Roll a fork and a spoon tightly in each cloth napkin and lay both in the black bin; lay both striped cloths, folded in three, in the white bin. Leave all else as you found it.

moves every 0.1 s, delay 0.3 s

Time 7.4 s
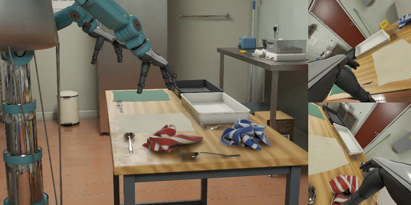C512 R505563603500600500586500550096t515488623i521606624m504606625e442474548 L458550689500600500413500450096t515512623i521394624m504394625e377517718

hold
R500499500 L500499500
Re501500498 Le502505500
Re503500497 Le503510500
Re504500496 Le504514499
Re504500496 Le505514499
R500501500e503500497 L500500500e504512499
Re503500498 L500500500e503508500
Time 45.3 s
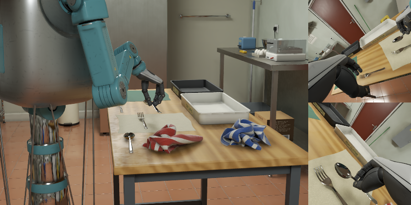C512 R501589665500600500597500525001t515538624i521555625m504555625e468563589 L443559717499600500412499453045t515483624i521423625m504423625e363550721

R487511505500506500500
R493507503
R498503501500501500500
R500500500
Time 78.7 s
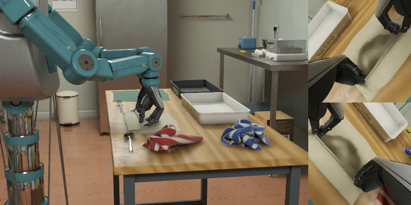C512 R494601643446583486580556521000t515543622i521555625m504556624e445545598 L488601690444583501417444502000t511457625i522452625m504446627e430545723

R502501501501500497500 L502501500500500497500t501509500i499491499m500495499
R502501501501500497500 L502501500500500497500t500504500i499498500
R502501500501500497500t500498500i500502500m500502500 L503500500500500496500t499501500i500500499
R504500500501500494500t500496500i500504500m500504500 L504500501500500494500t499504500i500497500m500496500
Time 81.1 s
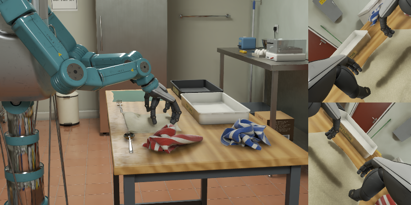C512 R514601646497600500597503526052t515513624i521580626m504580625e438551590 L509601693498600500400498502052t515487624i521420625m504420625e421551728

R503500500500500499500
hold
hold
R499503500 L499503500
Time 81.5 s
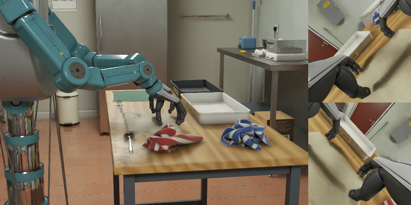C512 R518602646501600500597499526052t515513624i521580626m504580625e439550592 L513602693502600500400502502052t515487624i521420625m504420625e423550727

R499506500 L499505500
R498506500 L498506500499500500500
R498505499500501499500 L498505500
R499505499 L499504500
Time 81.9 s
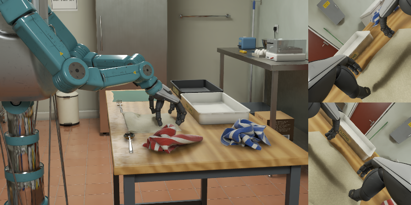C512 R518603646501600500597499526052t515513624i521580626m504580625e439550592 L512603693502600500400502502052t515487624i521420625m504420625e422550727

R499504500 L500503500
L500502500
hold
hold
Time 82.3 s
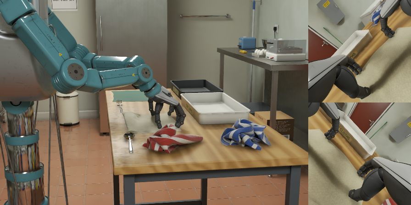C512 R518605646502600500597498525052t515513624i521580626m504580625e438551592 L512605693502600500400502502052t515487624i521420625m504420625e422551727

R499502499t501503500i500499500 L499501500t500497500i500502500m500501500
R498502499t501508500i500495500m500498500 L498501500t501490500i500506500m500503500
R497502499t501516498i499490498m500495499 L497501500t502480497i500512499m500506499
R497502499t501518497i499489498m500494499 L497501500t502472494i500518497m500510498
R497502499t502522495i499486497m500491498 L498501500t502476493i500516496m500511498
R498501499t501515496m500492499 L498500500t501487497i500511498m500509499
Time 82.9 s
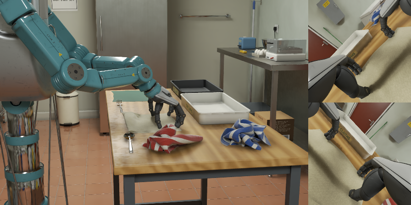C512 R517605646502600500597498525046t515517624i521577626m504579625e437551592 L511605693502600500400502502044t515482624i521424625m504422625e421551727

R498500499t501515496i500489498m500491499 L498500500t498517505i500491503m500499502
R498500499t500505499i500495499 L498500500t498519506i500490503m500498502
R497500499t498483505i501508503m500502502 L498500500m500499501
Rt498485505i501508503m500504502 L497500500t500503501i500500501m500502501
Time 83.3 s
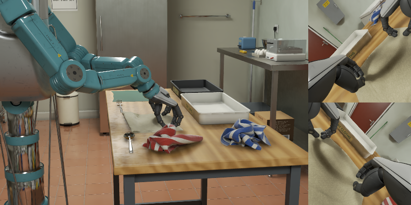C512 R516605645502600500597498525011t517540619i520562622m504569623e436552591 L510605693502600500400502502004t517457619i521441622m504433623e420552728

R498500500t499494503i500503502m500502501 L497501500t500497500i500501500m500501500
R497501500t500498502i500499501m500497501 L497501500t501490498i500505499m500502499
R497501499 L497501500t501482495i500510497m500505498
R497501499t500499501i500497500m500496500 L498501500t502477492i499515496m500507498
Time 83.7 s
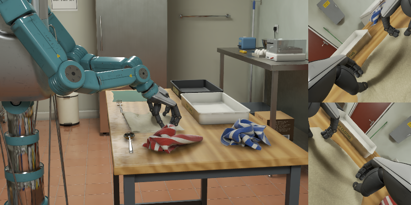C512 R515605645502600500597498525020t515532623i521566625m504569625e436552590 L509605693502600500400502502025t515472624i521432625m504432625e420552728

R497502499t500497501i500499500 L498500500t502481493i499512496m500507498
R497502499t501507498i500494498m500497499 L498500500t501491497i500506498
R497502499t502517494i500489496m500494498 L498500500t499513506i501496503m500500502
R497502499t503524490i499485494m500492497 L498500500t499511506i501497503m500500503
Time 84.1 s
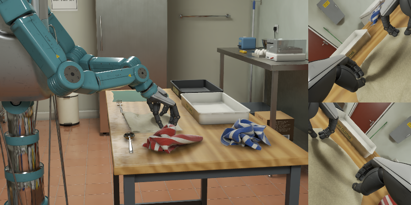C512 R514605645502600500597498525015t515533624i521563625m504565625e435553590 L508605693502600500400502502000t517453619i520443622m504438623e419553729

R498501500t502518492 L498500500t499507504i500499502m500501502
R498500500t501512495i499491497m500496499 L497500501t500498501i500503500m500504500
R497500499i500490497 L497501501t500497500i500505500m500505500
Rt500488505i501506503m500504503 L497501500t500497500m500505500
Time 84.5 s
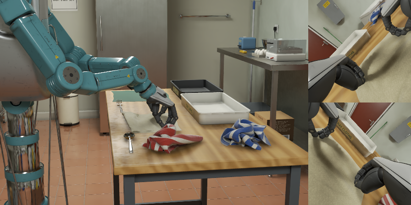C512 R513606644502600500597498525000t516547619i520555622m504558623e434553589 L507605693502600499400502502006t515461624i521441625m504440625e418553729

Rt500493505i501502502m500500503 Lt499497500i500504500m500505500
Ri500500502 Lt499497500i500505500m500505500
R500501500t500501502i500498501m500497501 Lt500496500i500505500m500505500
Rt500503501i500495500m500495500 Li500506499m500505500
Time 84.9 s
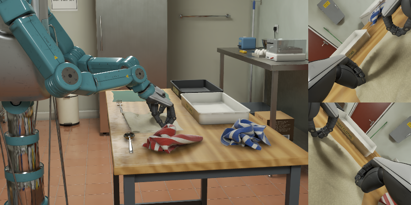C512 R512605644502600500597498525000t515543622i521557624m504558624e433553589 L506605693502600500400502502000t516458624i521445625m504445625e417553729

Rt500504500i500494500m500495500 Lt500495500m500503500
Rt500505500i500494500m500495500 Lt501488496i499510496m501504498
Ri500493499m500495500 Lt503478491i498517493m501507496
R500501500t500495499i500503499m500504499 L501500500t502480492
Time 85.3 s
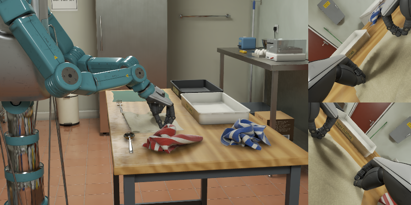C512 R512605644502600500597498525000t515542625i521555626m504553625e434553589 L506605693502600500400502502000t515457625i522448626m504451626e417553729

R500497500t500488498i500508499m500508500 L501496500t501496498i500502499m499493501
R501494500t501482497i500513500m500512500 L502493500t501520501i502480502m499475502
R504495500t500480499i500514500m500513500 L502494500t501532500i502473500m500469501
R506498501t500482500i500518500m500515499 L503497500t501529500i501477500m500479500
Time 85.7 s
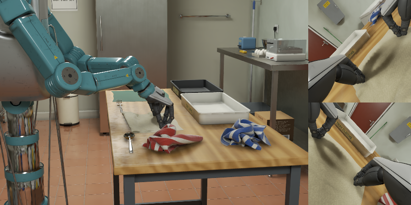C512 R512605644502600500597498525000t515542625i521554626m504552625e434553588 L506605693501600500400501502000t514456625i518448626m504451625e417553729

R506499502t500484501i500518500m500516500 L504499500t500518499i501485498m501487499
R506499501m500515500 L504499500t500507499m500494499
R506499501e507495501 L504500500
R507500501t500498500m500505500 L504500500
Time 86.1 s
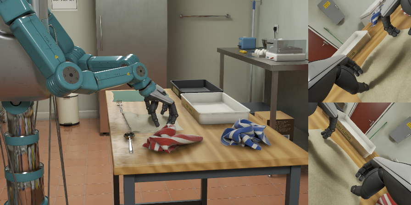C512 R513603645502600500597498525037t515519624i521573626m504570625e435553589 L507603693502600500400502502046t515484625i521423627m504422626e418553729

R507500501 L504500500
R506500502 L503500500
R506499502 L503500500
R506499502 L504499499
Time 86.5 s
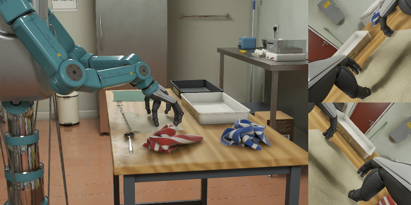C512 R516603645502600500597498525056t515511624i521582626m504582625e438551590 L509603693502600500400502502056t515488625i521417626m504417626e419552729

R506500501 L504499499
R506500501 L504499500
R506500501500500501500 L503500500
R506499501 L503500500
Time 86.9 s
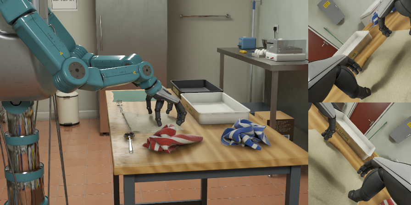C512 R519603646502600500597498525056t515511624i521582626m504582625e439550592 L510603693502600500400502502056t515488625i521417626m504417626e421551728

R506499501 L504500500
R505501501 L503501500
R503504501 L501503500
R501505500 L500505500
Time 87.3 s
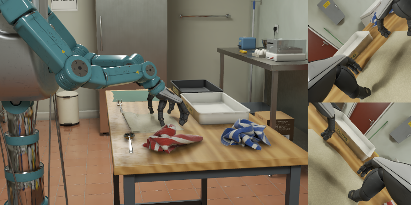C512 R521602646501600500597499525056t515511624i521582626m504582625e441548593 L512602693502600500400502502056t515488625i521417626m504417626e422550727

R500506500 L500506500
R500506500 L500506500
R500504500 L500505500
R500503500 L500503500
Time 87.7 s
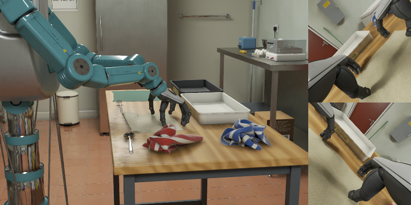C512 R522604646501600500597499525056t515511624i521582626m504582625e442548594 L512604693502600500400502502056t515488625i521417626m504417626e422550727

hold
Rt500501500
hold
hold
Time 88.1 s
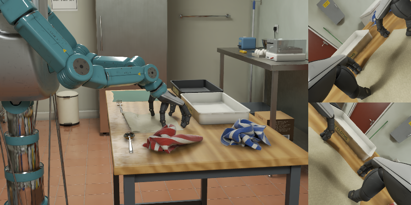C512 R523605646501600500597499525056t515511624i521582626m504582625e442548595 L512605693502600500400502502056t515488624i521417626m504417626e422550726

R501503500 L501503500t501497500m500501500
R502503500t501509500i500496500m500497500 L502503500t501492500i500503500m500502500
R503503500t501519498i499489499m500494499 L503503500t501483498i500509499m500505499
R503503500t502529495i499483497m500491498 L503503501t502474495i499515498m500508498
R503503500t502528494i499482497m500489498 L503503501t502472493i499517497m500510498
R502502501t501513497i500490498 L503502501t502479494i500514497m500510498
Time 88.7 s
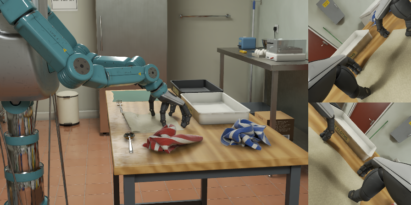C512 R523605646501600500597499525047t515517624i521578626m504579625e442547595 L513605693501600499400501502048t515483624i521421625m504420625e423550726

R502501501t500501501i500496500m500494500 L503501500t501491498m500508499
R502500501t499495503i500500501m500496501 L503500500t500501502i500502500m500505500
R503500501t499493503i500503501m500499501 L503499500t499507504i500498502m500502501
R503501500t499491502i501505501m500500501 L503500500t499507503m500501501
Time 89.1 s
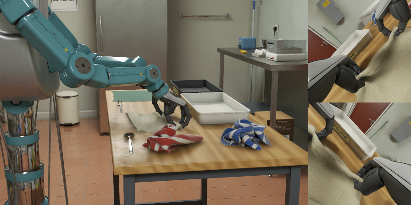C512 R524606647501600500597499525010t517540620i520562623m504568623e443547596 L514606693502600499400502502005t517456618i521439622m504432623e424550725

R503501500t499489502i501506501m500502501 L503500500t499507502i500497501m500500501
R503501500t499493502i501502501m500499501 L503500500t499511503i500496502m500500501
Rt500499501i500501501m500501500 L503500500
R502502500t500507499i500497499m500499499 L503501500t499508502m500500501
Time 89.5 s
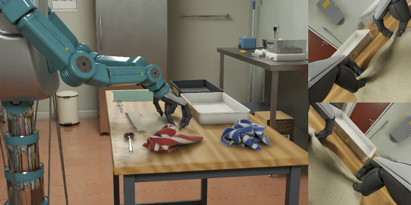C512 R525605647501600500597499525019t516532623i521566624m504567625e444546597 L515606693502600500400502502012t516463622i521438624m504434624e425549725

Rt501512497i499493498m500497499 Lt499506502i500498501
Ri499494499 Lt500505501
Rt500505499i500497500m500498500 Lt500505501i501500500
Rt500500501i500500501 Li500501499
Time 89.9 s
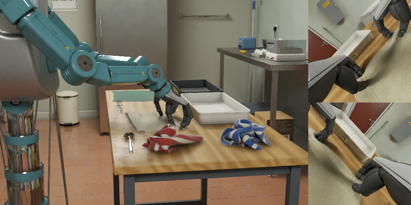C512 R526605647501600500597499525014t516536622i521564624m504566624e445545598 L517605693502600499400502502022t515470624i521434626m504434625e426548724

Rt499497502i500502501 Lt500505501
hold
Rt500497501
Rt500496501m500500501
Lt500501500i500499500
R502502500t499495502 L500503500t500492498i500504499m500503499
R503502501t499495502i501501501 L502503500t501483495i500510497m500506498
R503502501t500502500i500499500m500499500 L503502500t503474491i500515495m500508497
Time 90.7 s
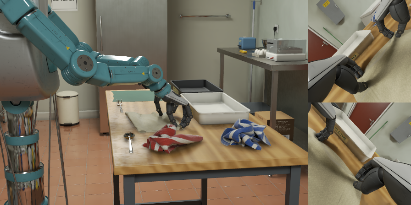C512 R526605647501600500597499525010t516538623i521562624m504564625e444545598 L517605693502600499400502502023t515472624i521434625m504434625e426548724

R503502500t501511496i500492498m500496498 L503501500t502479492i499512496m500507498
R503503500t503521491i499486495m500492497 L503500500i499508498m500505499
R503502500t502521491i499487495m500492497 L503500500t501487495i499509497m500504499
R503500501t502516493 L503500500t502486494i500511496
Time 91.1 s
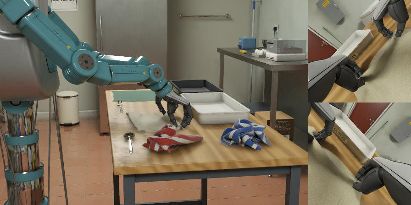C512 R527605648501600500597499525008t516538623i521560624m504563625e445544599 L517606693502600500400502502000t516457620i521443622m504442623e426548724

R503500500t502516493i500489496 L503500500t502485494i500512496m501504499
R503501501t502516493m500498500 L504500500m501505499
R502501500t502516493i500487496 Li499513496
Rt502517492i499487495m500497499 Lt502484493i499514495m500505498
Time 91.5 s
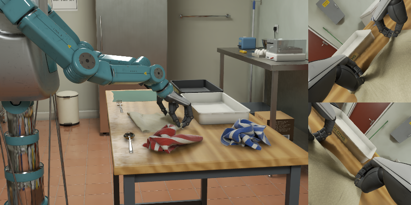C512 R528605648501600500597499525000t516545621i520558623m504556622e446544600 L518606693502600500400502502000t516456621i521442623m504444623e427547723

R501501500i499486495 Lt502483493m500505498
Rt502518492m500496499 Lt502482492i500514494m500505498
hold
Ri499486494 Lt502482492i499515494m500506498
Ri499485494m501496499
Rt502518491
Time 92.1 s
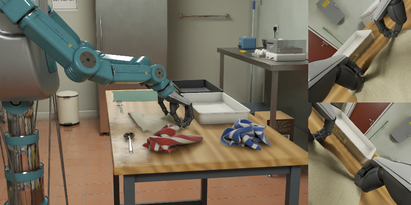C512 R529605648501600500597499525000t516546622i522557624m504555623e447543600 L519605693502600500400502502000t516456622i521443624m504445624e428547723

Lt502481492i500516494
Rt502519491 L501502501
Lt502481491m501506497
Lt502480490i498516493m501507497
hold
Ri498484494m500495498 Lm500507497
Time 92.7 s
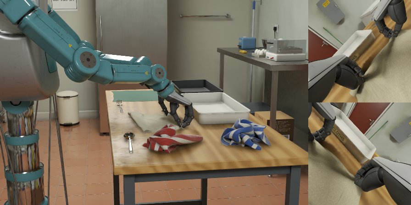C512 R529605648501600500597499525000t516546622i522557625m504555623e447543600 L519605693502600500400502502000t516456622i523444625m504446624e428547723

R500501501
R498496500500499500500 L498496499
R497489500t502520491 L496489499e498501508
R496484498500499499500 L494484498500499500500
R494483498i497484493 L492483498
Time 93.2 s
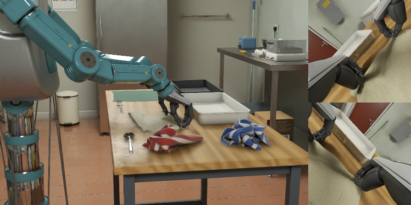C512 R529605648501600500597499525000t516546622i523557625m504554623e446543600 L519605693502600500400502502000t516456622i523444625m504446624e428547723

R492483498501499499500t502520490m500495498 L490484497500499499500
R491484497501498500500 L489484497500498499500
R488485496500498500500m501494497 L487486496
R487486496 L486486496500499500500
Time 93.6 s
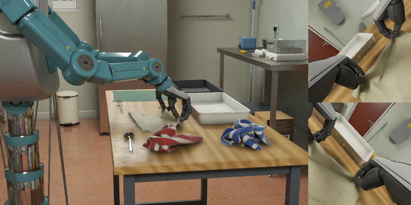C512 R527598647503600501596497527000t516546622i522557625m504554624e445545595 L516598692502600500400502501000t516456622i523444625m504446624e426548726

R485487496500499499500 L485488496500499499500
R484489495 L484489495500498499500
R483490495500498500500 L483490494
R483492495500498500500 L482491494501499500500
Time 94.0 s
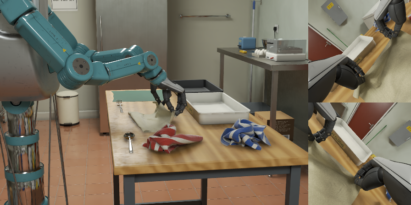C512 R521592646504600501596496529000t516546622i522557625m505554624e441548589 L510592690504600499400504499000t516456622i523444625m504446624e421551728

R482494494 L481493495501499500500
R481495495501499499500e491504484 L480495495500499500500
R481496495e490504484 L480496494500498499500
R481497494500498500500 L481497494
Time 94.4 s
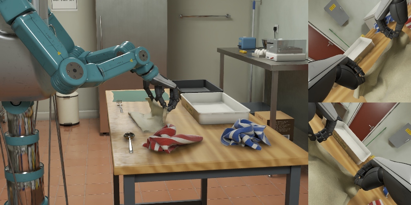C512 R514588643504600501595496531000t516546622i522557625m505554624e437550584 L502588688504600500400504497000t516456622i523444625m504446624e417553729

R481499494500498500500 L481499494500499500500
R481501494 L480500494500499500500
R481502495500499500500 L480501494500499499500e488504502
R481502495500498500500 L481502494500498499500
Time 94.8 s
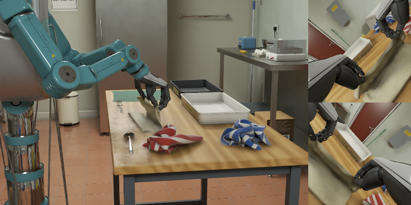C512 R505587641505600502594494533000t516546622i522557625m505554624e433552578 L494587686505600500400505494000t516456622i523444625m504446624e411556730

R482504495 L482504495
R483505495500499499500 L482505495500499500500
R484506495500499499500 L483506495500499500500
R484506496 L484506495
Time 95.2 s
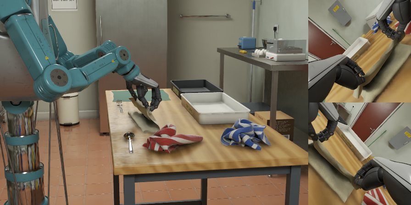C512 R497588639506600502594494535000t516546622i522557625m505554624e427554573 L486588684507600500401507492000t516456622i523444625m504446624e406558730

R485507496500499500500 L485507496500499500500
R486507496500498500500 L486508496
R487508496 L487508496500499499500
R488508497500499499500 L487508496500499499500
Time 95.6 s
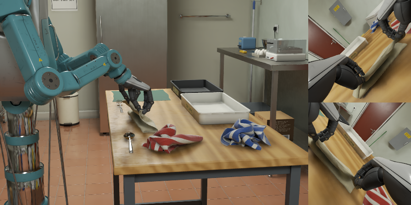C512 R491590637507600503593493536000t516546622i522557625m505554624e421555569 L479590682507600500401507491000t516456622i523444625m504446624e400560730

R489509497 L489508497
R490508497501499500500 L490508497500499500500
R491508497501499500500 L491508497
R492508498 L492508497500499500500
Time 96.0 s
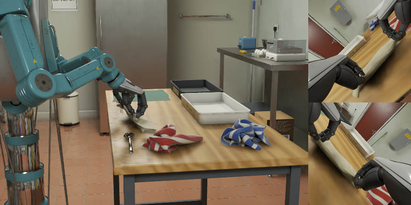C512 R486594636508600503592492537000t516546622i522557625m505554624e416556566 L474594680508600500401508490000t516456622i523444625m504446624e395561730

R493507498 L493508498
R494506498500499500500 L494507499501499499500
R495506498 L494506499e497500502
R496506499 L496505498
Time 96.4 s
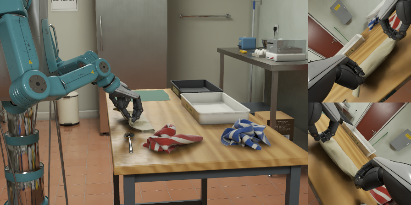C512 R482597635508600504592491538000t516546622i522557625m505554624e413556565 L470597679508600500401508488000t516456622i523444625m504446624e392562729

L498503499
hold
R500500500
hold
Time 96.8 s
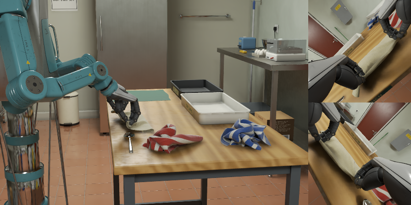C512 R480599635508600504592491539000t516546622i522557625m505554624e411556564 L468599679509600501401509488000t516456622i523444625m504446624e391562730

hold
hold
hold
L500499500
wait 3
R499501501t502518491i498484493m500495497 L499502501499500501500t502482491i497515494m500506497
R498503502499500501500t501506496i498493496m500501499 L498503502499500502500t501493497i498506497m500499499
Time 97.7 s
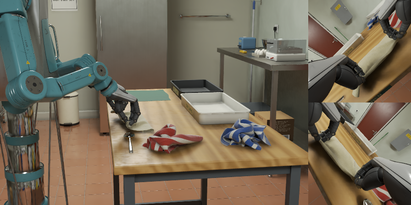C512 R480599635508600504592491539000t516546622i522557625m505554624e411556564 L468599679509600501401509488000t516456622i523444625m504446624e391562730

R497504502499500502500t500489501i498504499m500509501 L498503503500500502500t500509501i499495500m500491501
R498503502499500502500t499480503i499510501m500512502 L498503503500499502500t500517502i500489501m500487501
R498503503499500502500t500479503i500511501m500511502 L498504502500500503500t500519502i500488501
R498503503499500502500t500488501i500507501 L497504502500500503500t500511502i500493501
R498504502499500503500t500496500i500502500m500502500 L498503502500500502500t500504501i500498500
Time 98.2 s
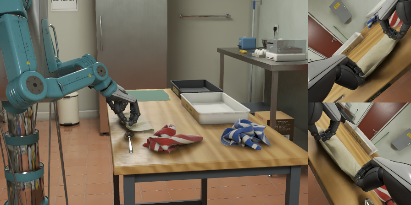C512 R479600635506600503592493539002t515542622i521559624m504560624e412556565 L467600680507600501401507488003t515459622i521442624m504441624e390562730

R498504502 L498503502499500502500
R498503503499500502500 L498503502499500502500i500501500
R497503502499500502500 L497503502500500503500
R494502500499500503500 L494502501500500503500
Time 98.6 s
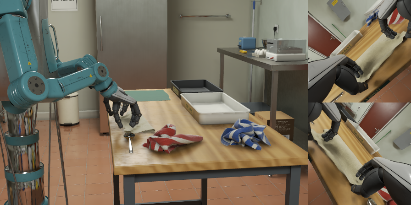C512 R479602636502600501592497539027t515526624i521568625m504568625e412557566 L466601680503600500401503487027t515474625i521432625m504432625e390562731

R491501498498500503500 L491501498499500503500
R490500498498500503500 L489501497499500504500
R489501498498500504500 L490501497500500504500
R490502497499500504500 L490501498500500504500
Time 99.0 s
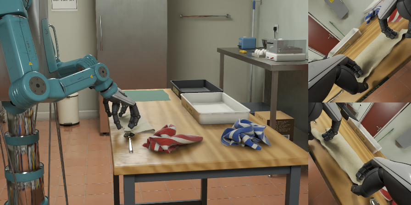C512 R476603637499600500592501539027t515526624i521568625m504568625e412557567 L464603681499600500401499487026t515474625i521433625m504432625e389562731

R490501497499500504500 L490501497499500504500
R489501498499500503500 L490501497499500504500
R489501498498500503500 L489501498500500504500
R490501497498500504500 L489501498500500504500
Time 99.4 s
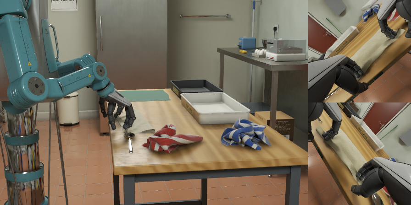C512 R472603635494600498592507539027t515526624i521568625m504568625e411557566 L460603680493600499401493487026t515474625i521433625m504432625e388562730

R491499498t500498500i500502500m500503500 L490500497t500502500i500497500m500498500
R493490500501500499500t500492500i500508500m500508500 L494491497500500498500t500507500i500492500m500492500
R497480501502500494500t500487500i500513500m500513500 L498480498501500494500t500513500i500487500m500487500
R502476502503500492500t500488500i500512500m500511500e499497492 L503476499501500491500t500512500i500488500m500488500
